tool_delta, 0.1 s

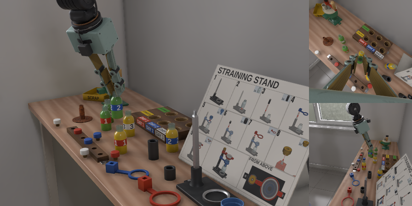R -146 371 1456, 23 90 38, 86 0 -52, 21. Base. Camera 554, -1 28 96, 100 5 0

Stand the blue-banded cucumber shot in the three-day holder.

R542521484499500503480 B500500500
